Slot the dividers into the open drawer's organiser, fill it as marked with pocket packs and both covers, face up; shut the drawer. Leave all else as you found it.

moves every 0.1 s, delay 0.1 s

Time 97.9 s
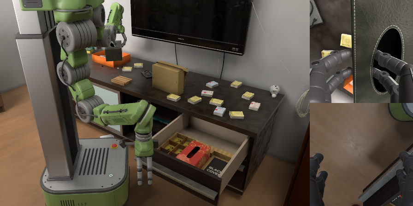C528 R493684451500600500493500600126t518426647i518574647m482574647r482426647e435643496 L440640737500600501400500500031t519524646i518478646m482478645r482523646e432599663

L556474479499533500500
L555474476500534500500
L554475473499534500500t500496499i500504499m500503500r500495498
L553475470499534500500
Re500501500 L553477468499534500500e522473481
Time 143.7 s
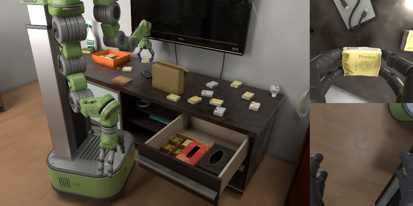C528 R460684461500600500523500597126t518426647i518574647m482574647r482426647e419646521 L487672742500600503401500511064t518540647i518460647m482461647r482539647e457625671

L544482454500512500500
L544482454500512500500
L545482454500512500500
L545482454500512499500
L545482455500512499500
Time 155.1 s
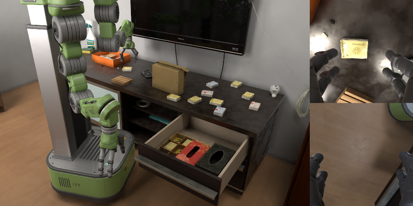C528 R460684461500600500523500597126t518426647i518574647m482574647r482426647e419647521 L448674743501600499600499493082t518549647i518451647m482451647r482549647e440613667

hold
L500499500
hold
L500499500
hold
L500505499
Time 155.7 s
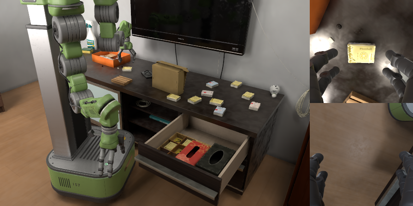C528 R460684461500600500523500597126t518426647i518574647m482574647r482426647e419647521 L446675744500600500600500492082t518549647i518451647m482451647r482549647e440613667

L500517496
L500524495500501500500
L500524497
L500522498
L499521499
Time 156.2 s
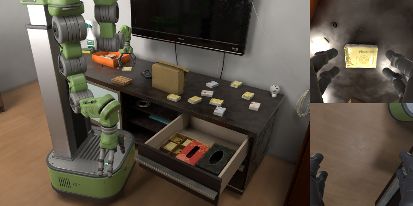C528 R460684461500600500523500597126t518426647i518574647m482574647r482426647e419647521 L446685743500600500600500491082t518549647i518451647m482451647r482549647e440618666

L499515499
hold
L500501499
hold
Lt500493500i500505500m500505500r500495500
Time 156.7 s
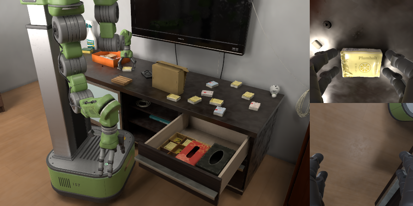C528 R460684461500600500523500597126t518426647i518574647m482574647r482426647e419647521 L446690743500600500600500492082t518549647i518451647m482451647r482549647e440620666

Lt500488500i500511500m500511500r500489500
Lt500494500i500506500m500506500r500494500
Lt500500499m500502500
Lt500499500i500502500m500502500r500498500
hold
Lt500498500
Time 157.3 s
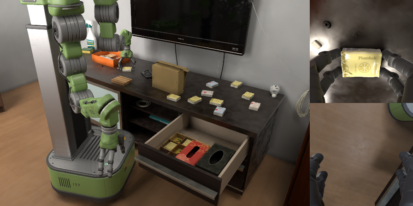C528 R460684461500600500523500597126t518426647i518574647m482574647r482426647e419647521 L446690743500600500600500492065t518540647i518459647m482459647r482541647e440620666

hold
Lt500499500i500502500r500498500
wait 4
Lm500502500
L499499499
hold
Li500502500
hold
hold
L502487499
L506474497
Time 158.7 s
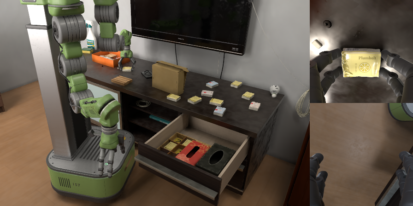C528 R460684461500600500523500597126t518426647i518574647m482574647r482426647e419647521 L446690742500600500600500492065t518540647i518459647m482459647r482541647e440619666

L517466490500498500500
L529465483500497500500
L541467478499497500500
L548471474499496500500e514489485
L551473473499496500500
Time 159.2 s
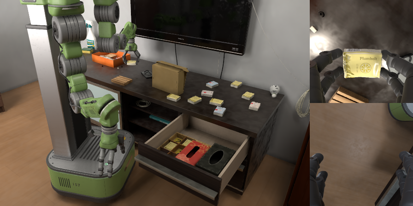C528 R460684461500600500523500597126t518426647i518574647m482574647r482426647e419646521 L464671733500600501600500497065t518540647i518459647m482459647r482541647e445614658

L551474472499496500500
L552474472499495500500
L552473472499495499500e516497493
L551473473499496499500
L551473473499496499500
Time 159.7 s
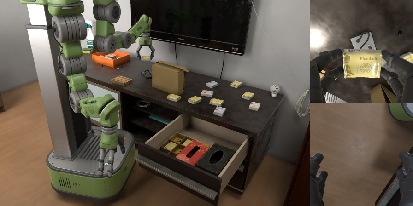C528 R460684461500600500523500597126t518426647i518574647m482574647r482426647e419647521 L488658719500600500600500504065t518540647i518459647m482459647r482541647e453611653

L551473472499496500500
L551474472499496500500
L551475471499496499500
L550477469500495499500
L549480467500495499500
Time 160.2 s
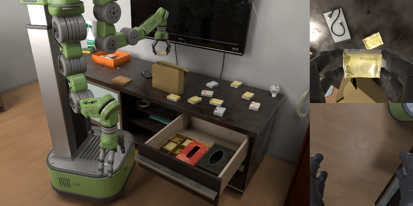C528 R460684461500600500523500597126t518426647i518574647m482574647r482426647e419647521 L516645704500600500599500512065t518540647i518459647m482459647r482541647e466604651

L549483464499496499500
L548487462499496499500
Re500501500 L547490460499496499500e526486490
L545494457499497499500e524484487
L542496454499496499500e523489486
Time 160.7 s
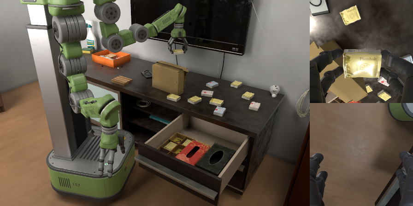C528 R460684461500600500523500597126t518426647i518574647m482574647r482426647e419647521 L543637683500600499598501520065t518540647i518459647m482459647r482541647e480596647

L538498451500494499500e522497483
L534500448500492499500
L530501445500489499500
L526502443500486499500
L521505441501485499500
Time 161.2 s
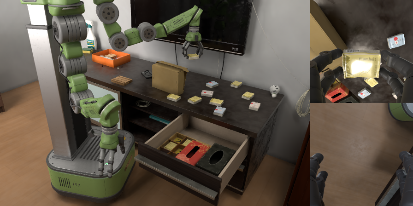C528 R460684461500600500523500597126t518426647i518574647m482574647r482426647e419647521 L562638654500600499594500535065t518540647i518459647m482459647r482541647e491597636

L517508441501484500500
L510513440500484500500
L504518441500485500500
L495525444500487500500
L489529447499490499500
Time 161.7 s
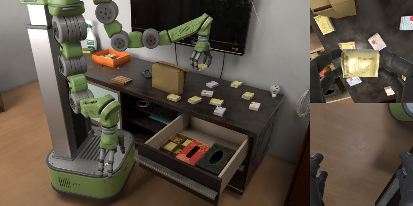C528 R460684461500600500523500597126t518426647i518574647m482574647r482426647e419647521 L568645622499600501580500560065t518540647i518459647m482459647r482541647e494605622

L482534451499493499500
L478537455499494500500
L475539458499494500500
L473540459499494500500
L472541460499494500500
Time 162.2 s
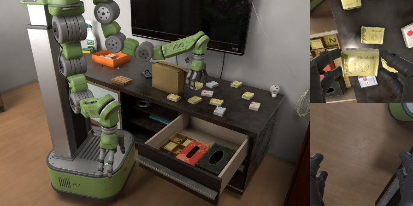C528 R460684461500600500523500597126t518426647i518574647m482574647r482426647e419647521 L557665596500600501571500570065t518540647i518459647m482459647r482541647e483622612

L473540460499494500500
L474540460500494500500
L474539460500494499500
L475536464499494499500
L478531468499495500500t500499500
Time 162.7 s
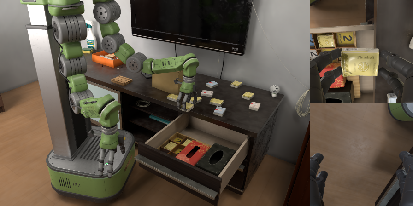C528 R460684461500600500523500597126t518426647i518574647m482574647r482426647e419647521 L543687574500600501563499578065t518540647i518459647m482459647r482541647e473634606

L483524476499496500500
L488517483r500498500
L494509491499499500500
hold
Re499496501 Le501501500
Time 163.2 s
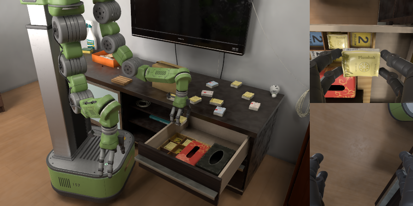C528 R460684461500600500523500597126t518426647i518574647m482574647r482426647e419647521 L536697564500600500559500581065t518540647i518459647m482459647r482540647e470636604

hold
hold
L499499501
L499500501
L499508501
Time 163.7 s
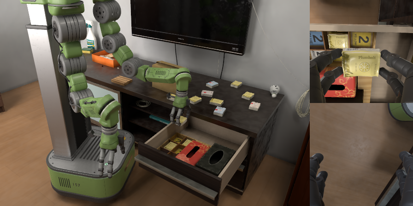C528 R460684461500600500523500597126t518426647i518574647m482574647r482426647e419646521 L536697565500600500559500581065t518540647i518459647m482459647r482540647e470636604

L498520502
L497530503
L496536503
L496535503
L497528502
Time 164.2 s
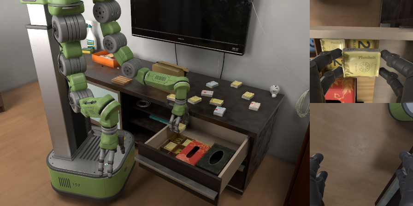C528 R460684461500600500523500597126t518426647i518574647m482574647r482426647e419646521 L535713566499600500559500581065t518540647i518459647m482459647r482540647e470639604

L498522501
L499519501
L499517501
L499515501t500499500
L500510501t500500499i500501500m500501500r500499500
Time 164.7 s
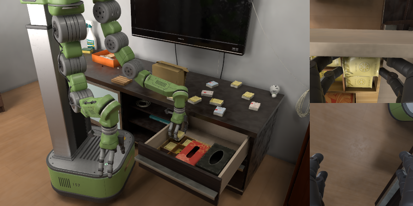C528 R460684461500600500523500597126t518426647i518574647m482574647r482426647e419646521 L534724566499600500559500581065t518540647i518459647m482459647r482540647e471639604

Lt500503500i500498500m500498500r500502500
Lt500505500i500495500m500495500r500505500
Lt500505501i500495500r500505500
L499499500t500503500r500504500
Lr500502500
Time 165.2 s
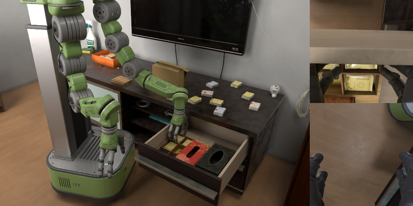C528 R460684461500600500523500597126t518426647i518574647m482574647r482426647e419646521 L534725566500600500559500581075t518545647i518455647m482455647r482545647e471639604

hold
hold
L500487500t500503500i500497500m500496500r500503500
L500473500
L500460501
L499451501
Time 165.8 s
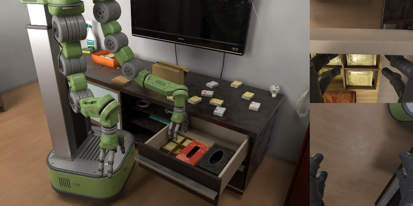C528 R460684461500600500523500597126t518426647i518574647m482574647r482426647e419646521 L534717566500600500559500581080t518548647i518452647m482452647r482548647e469639605

L500444501
L500440501
L500440503
L499444507
L498454513500499501500
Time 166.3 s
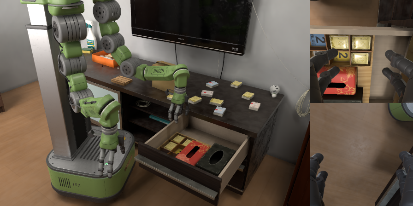C528 R460684461500600500523500597126t518426647i518574647m482574647r482426647e419646521 L534687567501600500559500581081t518549647i518452647m482451647r482549647e468635606

L498465518500496500500
L498477521501485501500
L498485523501474501500
L498490525501469501500
L497494528500468501500
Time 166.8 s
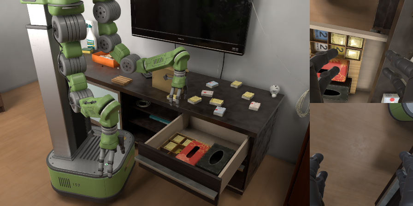C528 R460684461500600500523500597126t518426647i518574647m482574647r482426647e419646521 L533672579500600500529500596081t518549647i518452647m482451647r482549647e467633610

L496498531500468500500
L496501534501469500500
L496503536501469500500
L496503537500468500500
L495504538500468501500
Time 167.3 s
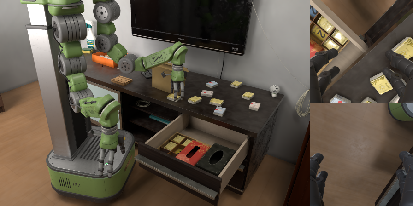C528 R460684461500600500523500597126t518426647i518574647m482574647r482426647e419646521 L532672595500600500475500597081t518549647i518452647m482451647r482549647e462637617

L495504537500468501500
L496504537501469500500
L496504536501470500500
L496503531501473500500
L497502524500479500500
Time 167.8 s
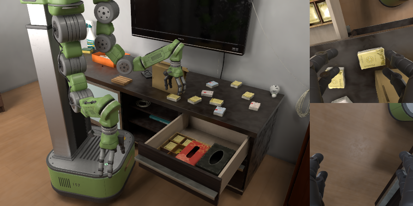C528 R460684461500600500523500597126t518426647i518574647m482574647r482426647e419646521 L530674615500600500426500567081t518549647i518452647m482451647r482549647e458640622

L498501514500488500500
hold
hold
hold
L501511502500502500500
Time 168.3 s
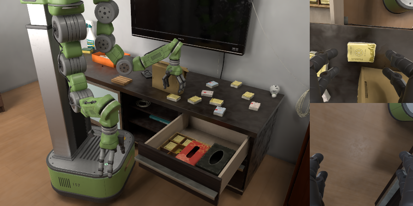C528 R460684461500600500523500597126t518426647i518574647m482574647r482426647e419646521 L529675619500600500416500555081t518549647i518452647m482451647r482549647e458640623

L502523503e497508501
L501526502500502500500
L500524501
L500521501
L500518501
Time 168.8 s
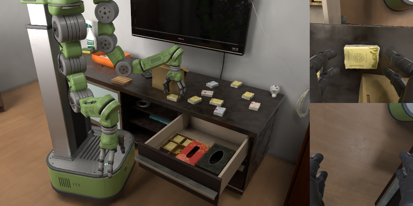C528 R460684461500600500523500597126t518426647i518574647m482574647r482426647e419646521 L530686620499600500418499557081t518549647i518452647m482451647r482549647e456644623

L499510500
L499503500
hold
Lt500496500i500502500m500502500r500498500
Lt500491500i500508500m500507500r500492500
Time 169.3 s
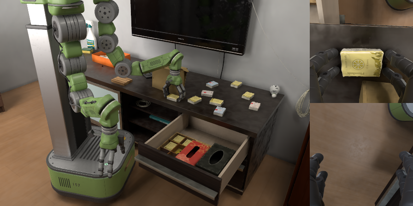C528 R460684461500600500523500597126t518426647i518574647m482574647r482426647e419646521 L530690620500600500418500557081t518548647i518452647m482451647r482549647e455645623

Lt500489500i500511500m500511500r500489500
Lt500501500i500501500m500501500r500499500
Lt500499500i500502500m500502500r500498500
Li500502500m500502500r500498500
Lt500497500
hold
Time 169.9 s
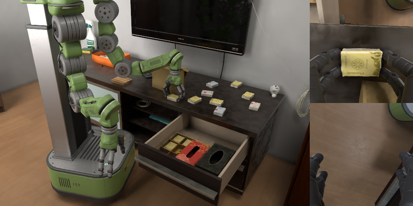C528 R460684461500600500523500597126t518426647i518574647m482574647r482426647e419646521 L530690620500600500418500557066t518540647i518459647m482459647r482541647e455645623

hold
L500487496
L501476490500502500500
L502477483500509500500
L502484476500518500500
L503490470500526500500
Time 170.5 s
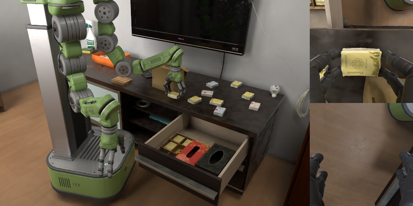C528 R460684461500600500523500597126t518426647i518574647m482574647r482426647e419646521 L531682615500600500424500565066t518540647i518459647m482459647r482541647e458642622

L504494465500531500500
L505499459500534500500
L505503455499534500500
L505508456499533500500
L505512458499532500500
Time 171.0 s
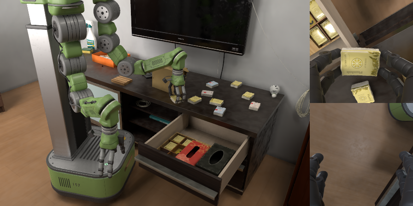C528 R460684461500600500523500597126t518426647i518574647m482574647r482426647e419646521 L533682593500600501474499596066t518540647i518459647m482459647r482541647e463640615

L504515461499533500500
L504517464499534499500
L504519466499533499500
L504521467499532499500
L503519472499528499500
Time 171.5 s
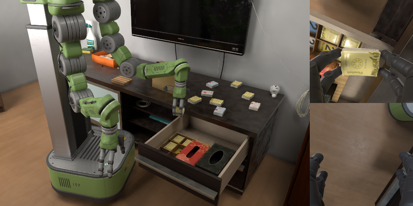C528 R460684461500600500523500597126t518426647i518574647m482574647r482426647e419646521 L535691572499600501535499594066t518540647i518459647m482459647r482541647e468639607

L502516479499522499500
L501509489499512500500
hold
L500499500
hold
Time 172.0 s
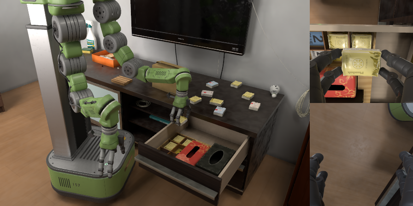C528 R460684461500600500523500597126t518426647i518574647m482574647r482426647e419646521 L536697565500600500559500581066t518540647i518459647m482459647r482541647e470638604

Re501504499 L500501501e500506500
L499511502
L497522502
L496532503
L496537503
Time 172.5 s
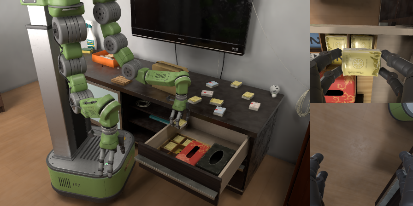C528 R460684461500600500523500597126t518426647i518574647m482574647r482426647e419647521 L535706565499600500559500581066t518540647i518459647m482459647r482541647e469640605

L497533503
L498527502
L499521501
L499518501
L498517501
